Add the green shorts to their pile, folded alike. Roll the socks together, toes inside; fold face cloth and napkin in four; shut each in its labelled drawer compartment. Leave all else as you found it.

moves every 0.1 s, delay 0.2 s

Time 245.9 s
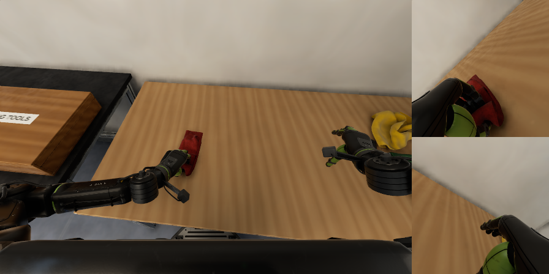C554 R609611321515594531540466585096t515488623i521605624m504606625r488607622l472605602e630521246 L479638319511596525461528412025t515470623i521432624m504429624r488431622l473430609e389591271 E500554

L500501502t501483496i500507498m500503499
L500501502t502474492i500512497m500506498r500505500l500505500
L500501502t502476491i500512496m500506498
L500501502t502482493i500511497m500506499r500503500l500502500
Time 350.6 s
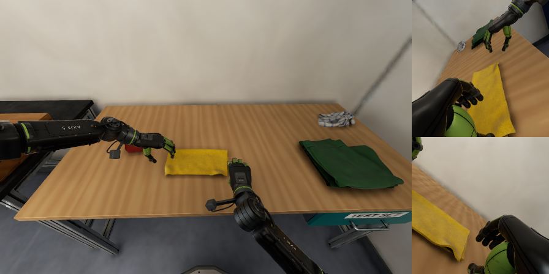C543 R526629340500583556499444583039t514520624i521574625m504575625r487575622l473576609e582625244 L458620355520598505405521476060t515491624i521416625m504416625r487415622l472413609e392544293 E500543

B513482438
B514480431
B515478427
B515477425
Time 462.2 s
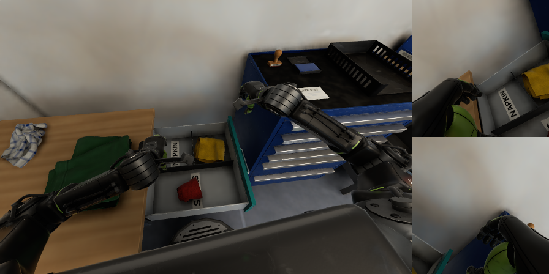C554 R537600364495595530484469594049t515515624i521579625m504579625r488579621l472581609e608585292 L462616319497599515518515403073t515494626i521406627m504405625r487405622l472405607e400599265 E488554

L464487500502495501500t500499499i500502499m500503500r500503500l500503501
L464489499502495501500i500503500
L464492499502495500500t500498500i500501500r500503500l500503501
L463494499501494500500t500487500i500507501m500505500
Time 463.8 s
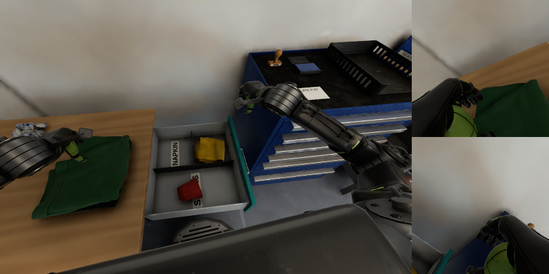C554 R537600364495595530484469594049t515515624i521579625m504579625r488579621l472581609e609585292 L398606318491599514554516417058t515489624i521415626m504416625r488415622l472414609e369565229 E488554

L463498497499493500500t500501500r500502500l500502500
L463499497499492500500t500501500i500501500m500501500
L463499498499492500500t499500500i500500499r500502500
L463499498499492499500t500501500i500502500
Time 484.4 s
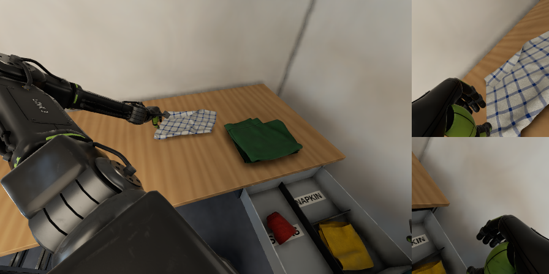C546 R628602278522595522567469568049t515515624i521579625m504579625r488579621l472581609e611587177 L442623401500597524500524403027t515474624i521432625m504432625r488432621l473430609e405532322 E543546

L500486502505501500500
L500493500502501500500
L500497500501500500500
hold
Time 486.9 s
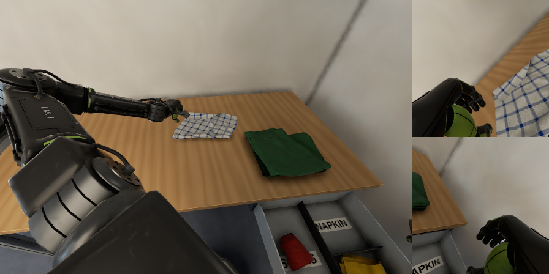C546 R628603278522595521567470568049t515515624i521579625m504579625r488579621l472581609e611587177 L468615403506594534483534408030t515476624i521431625m504430625r488430621l473429609e406540325 E543546

L526499496500505499500 B507504523
L526499494500505500500 B507504524
L527498493500505500500 B507504524
L527499493500505500500 B507503524
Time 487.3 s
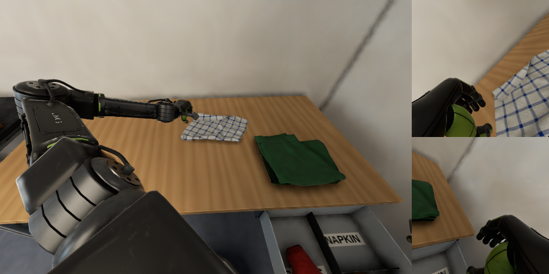C546 R628603278522595521567470568049t515515624i521579625m504579625r488579621l472581609e610587176 L481615402509594533475534409030t515476624i521431625m504430625r488430621l473429609e409547328 E543546

L526498493501505500500 B507503524
L525498492500505500500 B507504524
L525499492500504500500 B507504523
L524499492500504500500 B507503523
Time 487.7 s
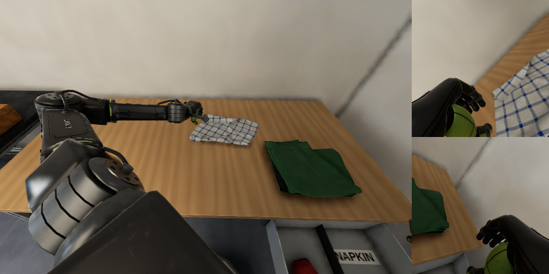C546 R628603278522595521567470568049t515515624i521579625m504579625r488579621l472581609e610587176 L493615399511594532469534411030t515476624i521431625m504430625r488430621l473429609e412556331 E543546

L524499491500505500500 B506503522
L523498491501505499500 B506504521
L521499490500504499500 B506504520
L520499491500504500500 B506503520
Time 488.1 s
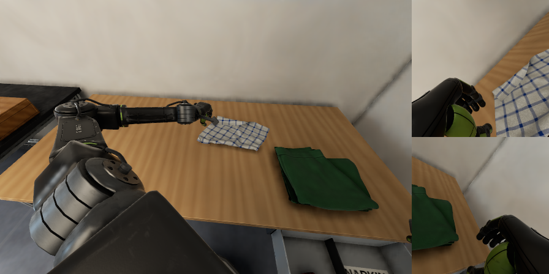C546 R628603278522595521567470568049t515515624i521579625m504579625r488579621l472581609e610587176 L504615396513594531463534414030t515476624i521431625m504430625r488430621l473429609e416564333 E543546

L520499492500504500500 B505502519
L518499492500503500500 B505502517
L517498491500503500500 B505503516
L515498492500503500500 B505503515
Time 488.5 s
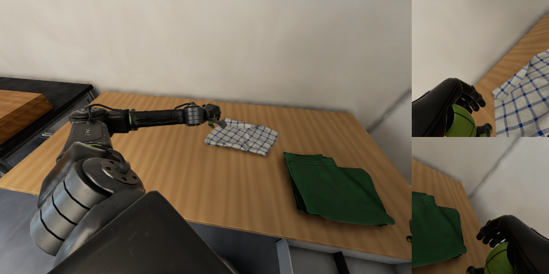C546 R628603278522595521567470568049t515515624i521579625m504579625r488579621l472581609e610587176 L513615392515594530458534416030t515476624i521431625m504430625r488430621l473429609e421570335 E543546

L513499494500503500500 B504502514
L512499494 B503502512
L510498493501502500500 B503502510
L509498494 B503501509
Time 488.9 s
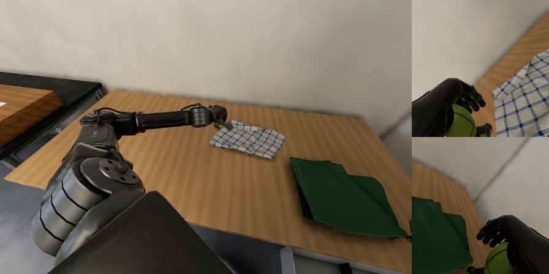C546 R628603278522595521567470568049t515515624i521579625m504579625r488579621l472581609e610587176 L519615389516594530454534418030t515476624i521431625m504430625r488430621l473429609e425574336 E543546

L507499496500502500500 B502501508
L506499496 B502501506
L503498497 B501500504
L502499498 B501500502
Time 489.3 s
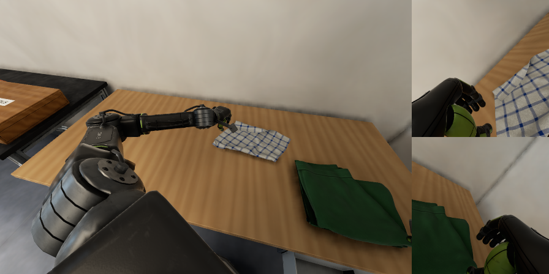C546 R628603278522595521567470568049t515515624i521579625m504579625r488579621l472581609e610587177 L523615387517594529452534419030t515476624i521431625m504430625r488430621l473429609e427576337 E543546

hold
B500500501
L502499499500501499500 B500500503
L504498498 B501500505
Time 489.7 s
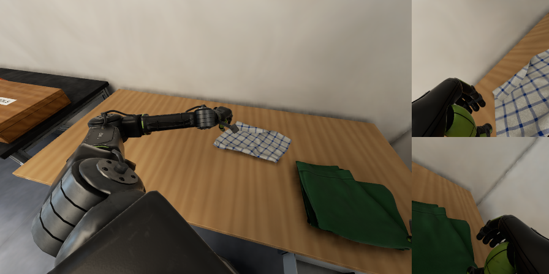C546 R628603278522595522567469568049t515515624i521579625m504579625r488579621l472581609e611587177 L524615387517594529452534419030t515476624i521431625m504430625r488430621l473429609e428577337 E543546

L505499497500501500500 B502500506
L506499496500502500500 B503499507
L508499495500502500500 B503499509
L509499495500502500500 B504499511
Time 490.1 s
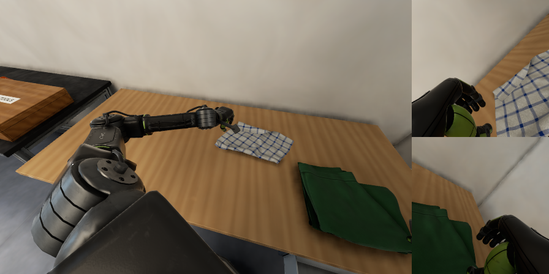C545 R628603278522595522567469568049t515515624i521579625m504579625r488579621l472581609e611587177 L526615386518594529450534420030t515476624i521431625m504430625r488430621l473429609e429578337 E543546

L509499494500503500500 B504500512
L510499493500503500500 B504500514
L512499493500503500500 B505499515
L513498493501503500500 B505499516
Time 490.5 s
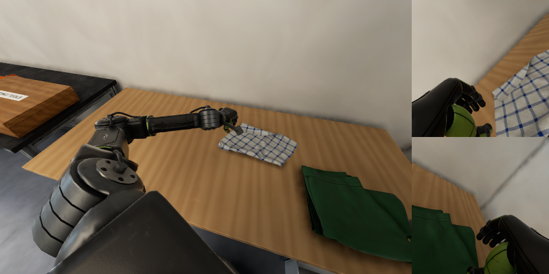C546 R628603278522595522567470568049t515515624i521579625m504579625r488579621l472581609e610587177 L530615384519594528447534422030t515476624i521431625m504430625r488430621l473429609e431579338 E543546

L515499492500503500500 B505499517
L514499491500504500500 B506499519
L514499490500504500500 B506499520
L515499490500504500500 B506499521
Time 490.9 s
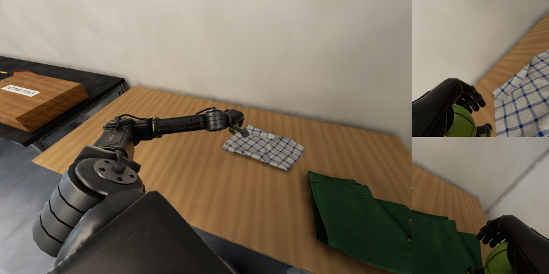C546 R628603278522595522567470568049t515515624i521579625m504579625r488579621l472581609e610587176 L536615381520594527444534425030t515476624i521431625m504430625r488430621l473429609e436582339 E543546

L516499488500504500500 B507499521
L517498488500504500500 B507499522
L517498488500505499500 B507499523
L517499487500505499500 B508499523
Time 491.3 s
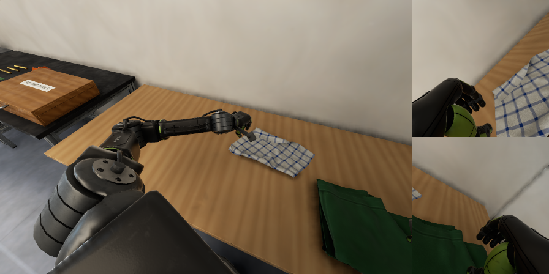C545 R628603278522595522567469568049t515515624i521579625m504579625r488579621l472581609e610587176 L544615376522594526439534429030t515476624i521431625m504430625r488430621l473429609e441584339 E543546

L517499486500505500500 B508499523
L517499487500505500500e514502502 B507499524
L516499486500504500500e513502502 B507499524
L516498485500504500500 B508499524
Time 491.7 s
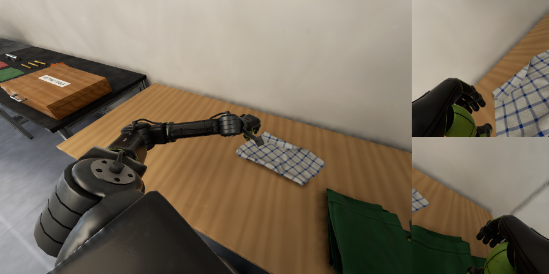C546 R628603278522595522567470568049t515515624i521579625m504579625r488579621l472581609e610587176 L551615371524594524434534433030t515476624i521431625m504430625r488430621l473429609e447587339 E543546

L516499485500505500500 B508499524
L516499486500505500500 B507498524
L515499485500505500500 B507498523
L514499485500505499500 B507499523
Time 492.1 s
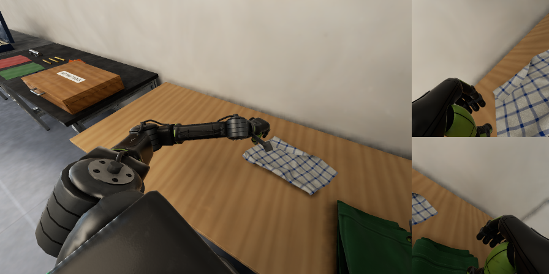C546 R628603278522595522567470568049t515515624i521579625m504579625r488579621l472581609e610587176 L559615365525594522429534438030t515476624i521431625m504430625r488430621l473429609e452588340 E543546

L514499485500504499500 B507499522
L512499486500504500500 B507499522
L512499486500504500500 B507499521
L512499486500504500500 B506499520
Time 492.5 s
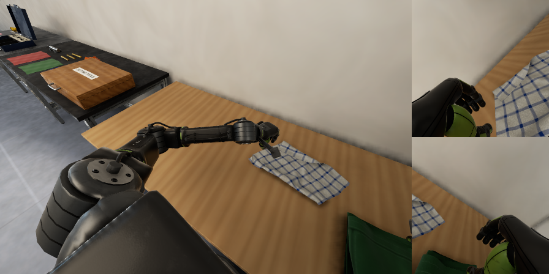C546 R628603278522595522567469568049t515515624i521579625m504579625r488579621l472581609e610587176 L566615358527594521425534443030t515476624i521431625m504430625r488430621l473429609e458591339 E543546

L511499487500504500500 B506499519
L510498487500504500500 B506499518
L509498488500503499500e509499501 B505499517
L508499489500503499500 B505500515
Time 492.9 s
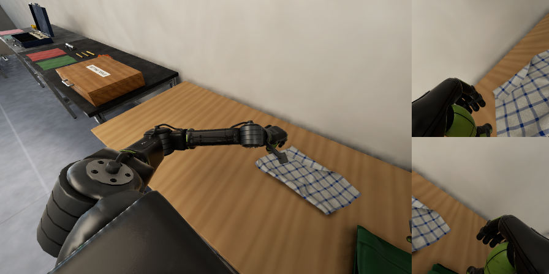C545 R628603278522595522567469568049t515515624i521579625m504579625r488579621l472581609e610587176 L571615353528594519422534448030t515476624i521431625m504430625r488430621l473429609e462592339 E543546

L507499489500503500500 B505500514
L506499490500503500500 B504499513
L505499492500502500500 B503499512
L505499492500502500500 B503499510
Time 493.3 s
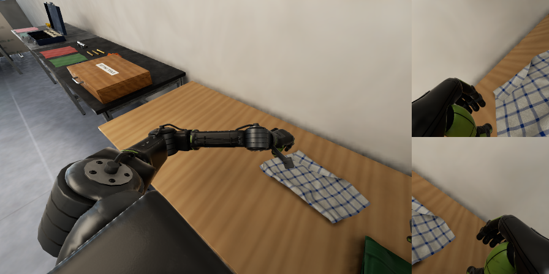C546 R628602278522595522567470568049t515515624i521579625m504579625r488579621l472581609e610587177 L575615348529594518419534452030t515476624i521431625m504430625r488430621l473429609e466592339 E543546

L504499493 B503500508
L502499495500501500500 B502500507
L501499497 B502500505
L500499497500501500500 B501500503
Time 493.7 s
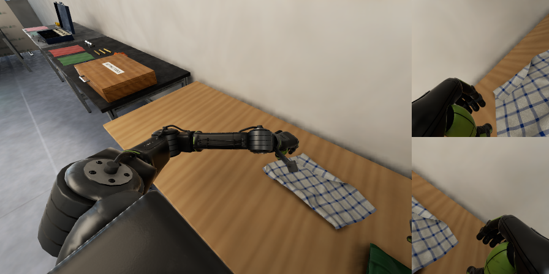C545 R628602278522595522567469568049t515515624i521579625m504579625r488579621l472581609e610587178 L577615345530594517418534453030t515476624i521431625m504430625r488430621l473429609e468593338 E543546

L500499498
hold
hold
hold
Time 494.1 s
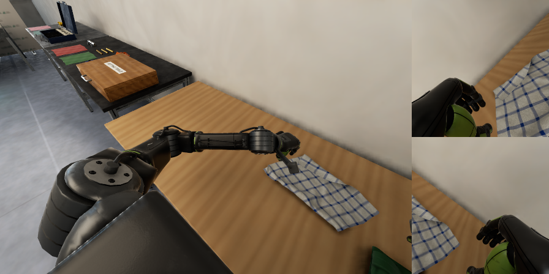C546 R628602278522595522567470568049t515515624i521579625m504579625r488579621l472581609e610587177 L578615344530594517418534454030t515476624i521431625m504430625r488430621l473429609e468593338 E543546

hold
R499498500
Re501502502 Le501502501
Re502505503 L499498499e502504502
Re503508504 Le502506503
Re504509505 Le503507504
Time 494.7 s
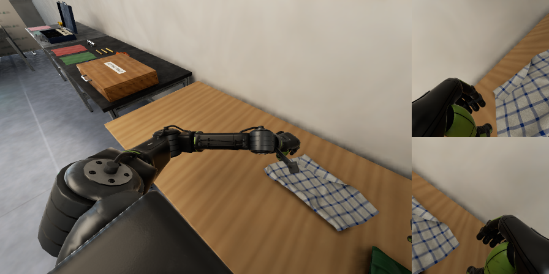C545 R628602278522595522567469568049t515515624i521579625m504579625r488579621l472581609e611587178 L578614344530594517418534454030t515476624i521431625m504430625r488430621l473429609e469592338 E543546

Re504511506 L499498500e503509504
Re505512507 Le504510504
Re505513507 Le505511505
Re506513508 L499499500e505511505
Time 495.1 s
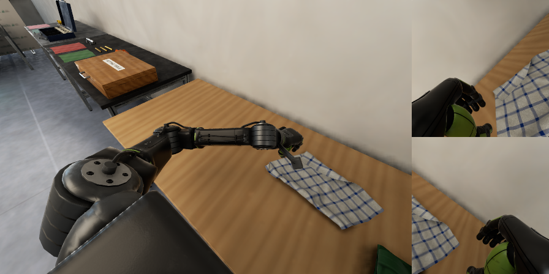C545 R628596278522595522567469568049t515515624i521579625m504579625r488579621l472581609e612585179 L578608344530594517418534454030t515476624i521431625m504430625r488430621l473429609e470590340 E543546

Re505513508 Le505511504
Re505513508 Le505511504
Re505512508 Le505510504
Re504511508 Le505509503
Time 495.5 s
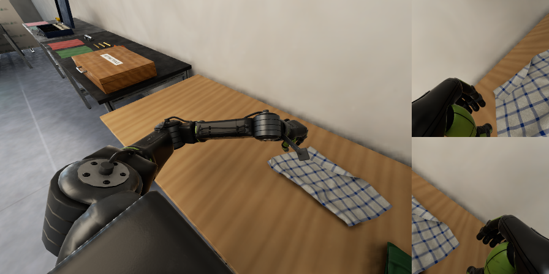C545 R628587278522595522567469568049t515515624i521579625m504579625r488579621l472581609e614582182 L578600344530594516418534454030t515476624i521431625m504430625r488430621l473429609e472586342 E543546

Re503509507 L499499500e504508503
Re503507505 Le504506502
R498500500e502506504 Le503505501
Re501504502
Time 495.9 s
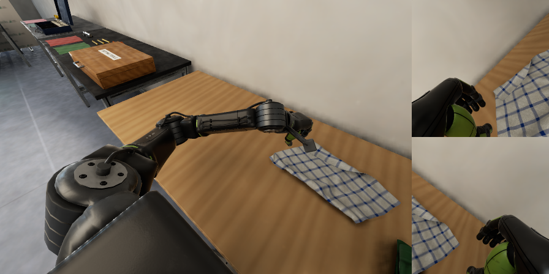C545 R628580278522595522567469568049t515515624i521579625m504579625r488579621l472581609e616580186 L578592344530594516418534454030t515476624i521431625m504430625r488430621l473429609e474583343 E543546

hold
hold
R499499499
E489500
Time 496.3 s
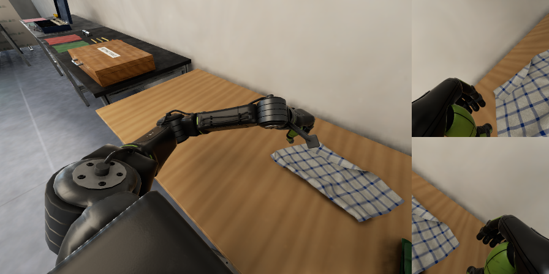C545 R628577278522595522567469568049t515515624i521579625m504579625r488579621l472581609e617579187 L578589344530594516418534455030t515476624i521431625m504430625r488430621l473429609e474582344 E543546

E464500
E431500
R499499500 E399500
E379500
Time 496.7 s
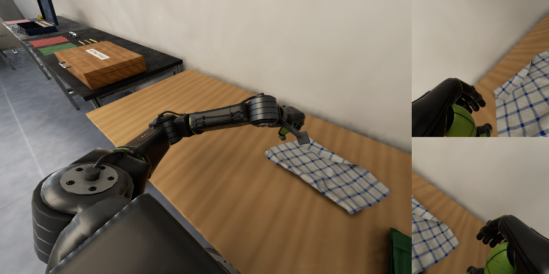C545 R624577288520595523561469573049t515515624i521579625m504579625r488579621l472581609e620578197 L568590350528594519422534448030t515476624i521431625m504430625r488430621l473429609e465582341 E538546

E374500
E385500
E410500
E445500
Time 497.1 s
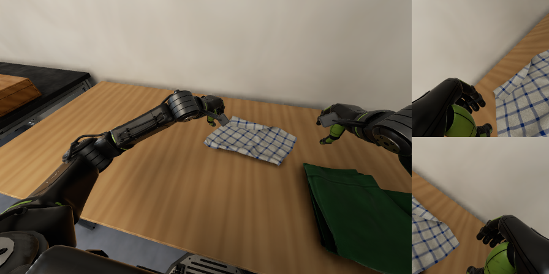C546 R580577341506595530517469594049t515515624i521579625m504579625r488579621l472581609e622578259 L502590368515594530457534416030t515476624i521431625m504430625r488430621l473429609e416582309 E509546

hold
hold
hold
hold
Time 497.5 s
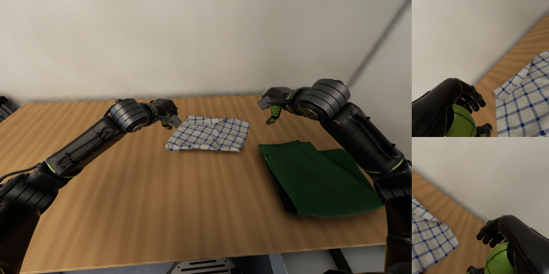C546 R551577357499595531494469595049t515515624i521579625m504579625r488579621l472581609e612578288 L469590364508594533479534408030t515476624i521431625m504430625r488430621l473429609e400582287 E495546

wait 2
L507501502501500500500
L516502506503501499500m500501500
L524504511504502499500
L530506513505503499500t500499500i500501500r500501500
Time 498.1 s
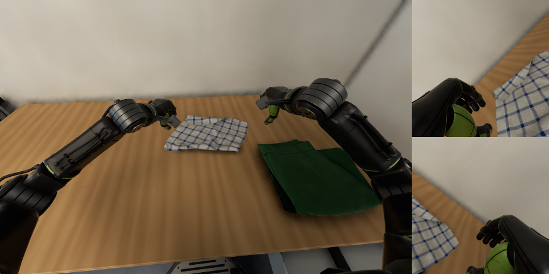C546 R550577357498595531493469595049t515515624i521579625m504579625r488579621l472581609e611578289 L469590364507594534480534408030t515476624i521431625m504430625r488430621l473429609e400582286 E494546

L534506514506503498500
L534506514506503498500t500498500m500501500l500501500
L533506514507503498500t500499500e524507509
L533507514507503498500e524506508
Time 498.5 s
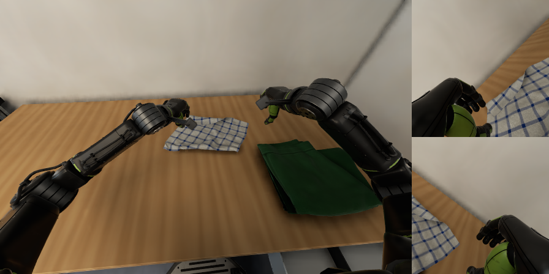C546 R550577357498595530493469595049t515515624i521579625m504579625r488579621l472581609e611578289 L480592369510592539477540411029t515475624i521431625m504431625r488431621l473429609e409586291 E494546

L532507514507503497500
L532508514508503497500i500501500r500501500l500501500
L531508515509504497500
L531510515509504497500
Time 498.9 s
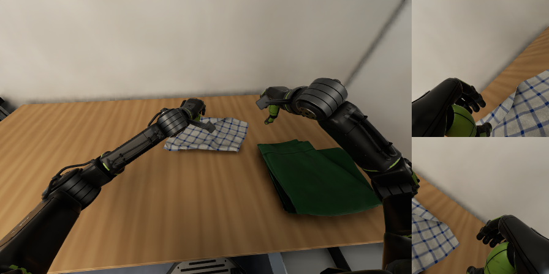C546 R550577357498595531493469595049t515515624i521579625m504579625r488579621l472581609e611578289 L497596377515587547474550417027t515474624i521432625m504432625r488431621l472429609e420589294 E494546

L530512515508503497500
L530513515507503498500
L529515516506502498500e531504502
L527517516505502498500e531501502
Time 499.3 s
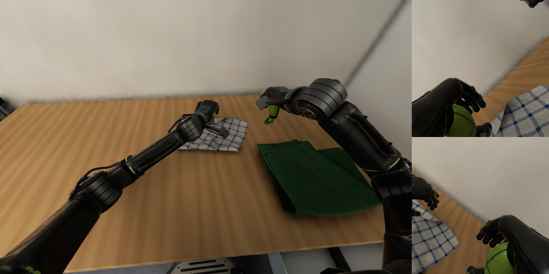C546 R550577357498595531493469595049t515515624i521579625m504579625r488579621l472581609e611578289 L511600385521580557472561425027t515474624i521433625m504432625r488432621l472430609e433593295 E494546

L521516516504502498500e527497503
L514515515504501498500e522493504
L507511514e516491505
L503506511e512493504
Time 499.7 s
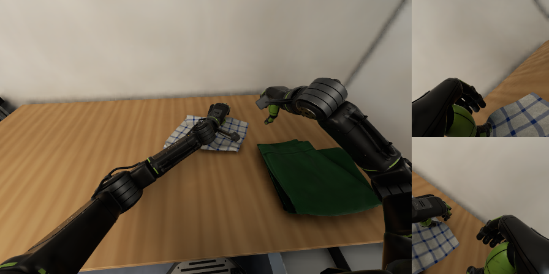C546 R550577357498595531493469595049t515515624i521579625m504579625r488579621l472581609e611578289 L522607392525575561471566430027t515474624i521433625m504432625r488432621l472430609e446593296 E494546

L500501505e507496502
L499499501
hold
hold
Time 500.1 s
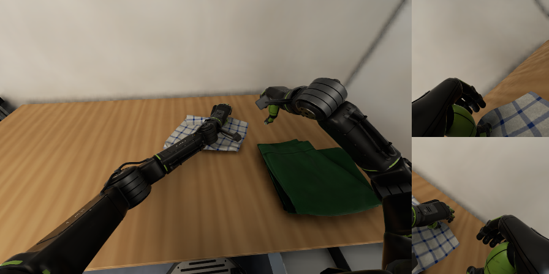C546 R550577357498595530493469595049t515515624i521579625m504579625r488579621l472581609e610578289 L526612398526573563471568432027t515474624i521433625m504432625r488432621l472430609e450591297 E494546

hold
hold
L498499498
L497499498
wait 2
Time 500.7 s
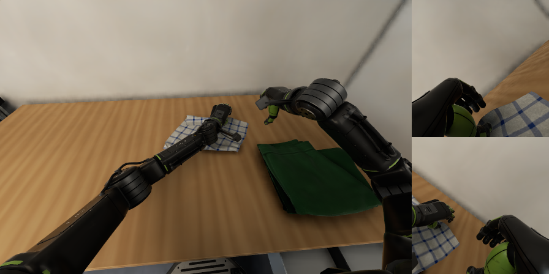C546 R550577357498595530493469595049t515515624i521579625m504579625r488579621l472581609e611578289 L526612398526573563472568432027t515474624i521433625m504432625r488432621l472430609e451591297 E494546

hold
L499498502
L498498505e502493504
L495498506500499500500e501492505
